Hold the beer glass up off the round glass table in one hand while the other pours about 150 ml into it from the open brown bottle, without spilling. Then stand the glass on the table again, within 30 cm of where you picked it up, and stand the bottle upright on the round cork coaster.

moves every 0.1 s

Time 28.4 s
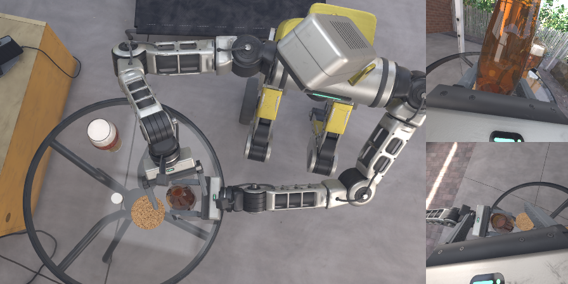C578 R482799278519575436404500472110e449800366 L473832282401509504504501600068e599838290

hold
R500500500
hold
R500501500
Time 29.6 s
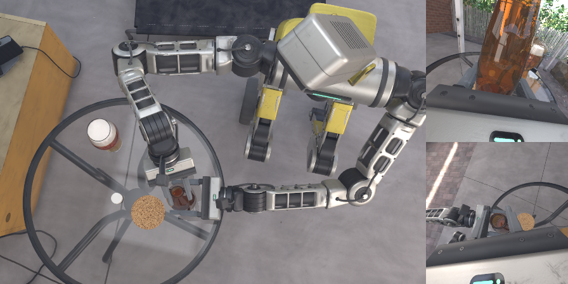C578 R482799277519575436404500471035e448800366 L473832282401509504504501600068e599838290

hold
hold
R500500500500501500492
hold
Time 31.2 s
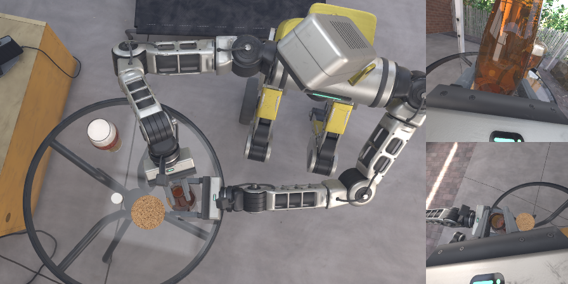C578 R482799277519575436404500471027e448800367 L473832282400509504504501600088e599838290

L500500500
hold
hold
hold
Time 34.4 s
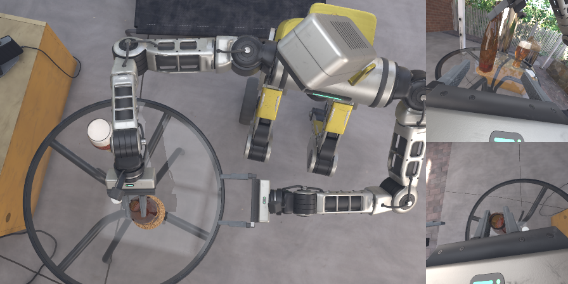C578 R454809269501575433400500499027e448802369 L505829281401509505505500600109e629845285

hold
hold
R500500500501500500540
R500500499501500500540
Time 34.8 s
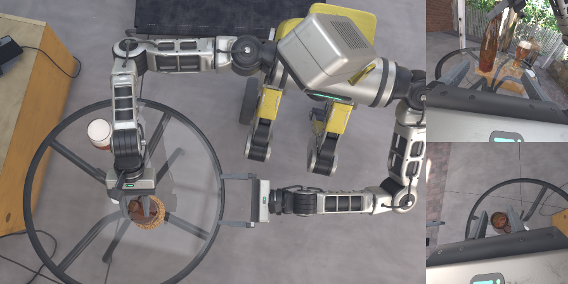C578 R454809269501575434400500499056e448802369 L505829281401509505505500600109e629845285

R500500499500500500540
R500500500500500500540
R500500501500500500539
R500500500
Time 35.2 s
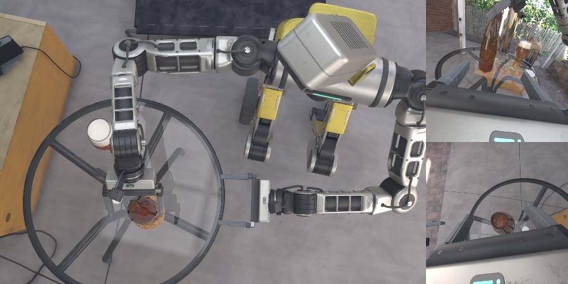C578 R454809269501575434400500499110e448802369 L505829281401509505505500600109e629845285

hold
R500497502
R500493506
R499486512
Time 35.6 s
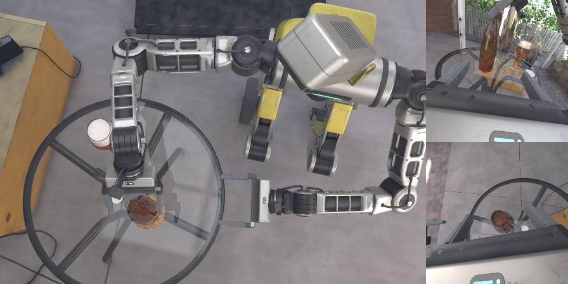C578 R454807271501575434400500499110e448802369 L505829281401509505505500600109e629845285

R499479517
R500473520
R500470520
R500469520
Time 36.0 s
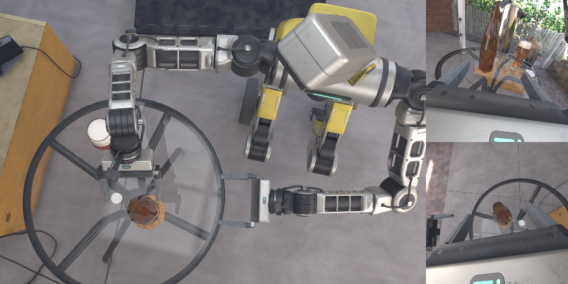C578 R454796279501575434400500499110e448800371 L505829281401509505505500600109e629845285

R500470519
R500477514
R500485509
R500493504
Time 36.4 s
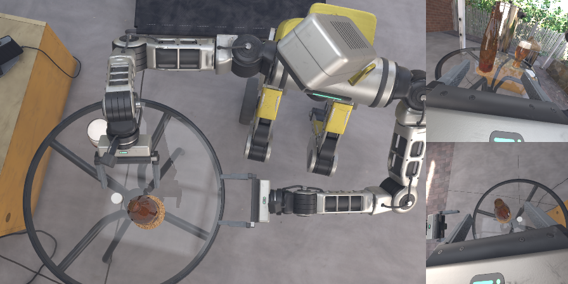C578 R454787285501575434400500499110e448799370 L505829281401509505505500600109e629845285

R500497501
hold
hold
hold
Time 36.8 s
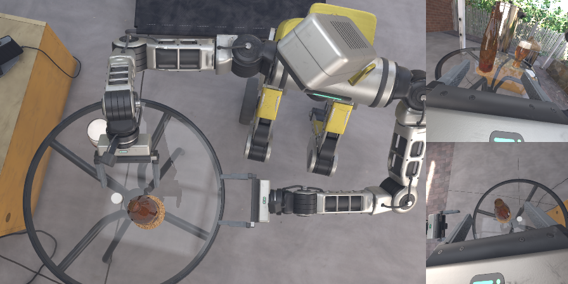C578 R454786285501575434400500499110e448799370 L505829281401509505505500600109e629845285

hold
hold
hold
hold
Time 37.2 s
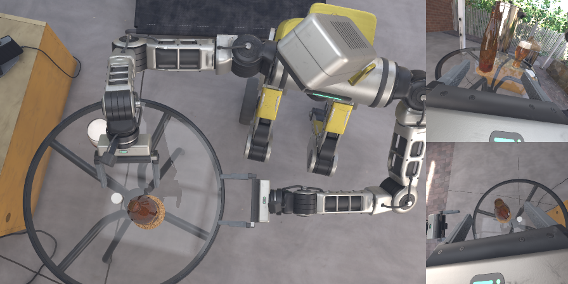C578 R454786285501575434400500499110e448799370 L505829281401509505505500600109e629845285

hold
hold
hold
hold
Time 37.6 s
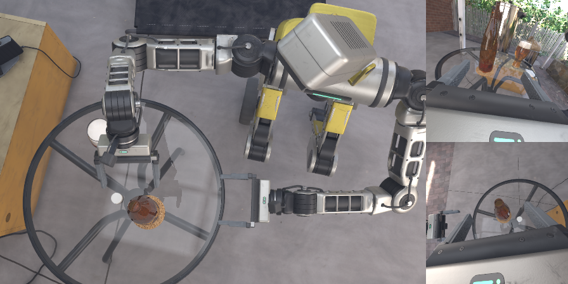C578 R454786285501575434400500499110e448799370 L505829281401509505505500600109e629845285

hold
hold
hold
hold
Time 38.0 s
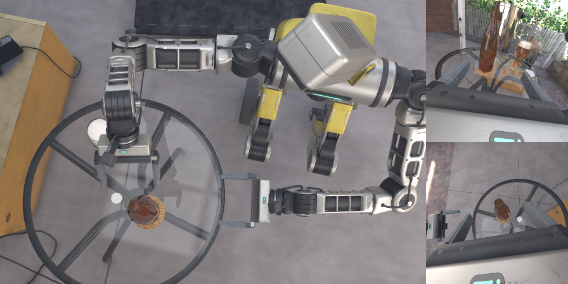C578 R454786285501575434400500499110e448799370 L505829281401509505505500600109e629845285

done
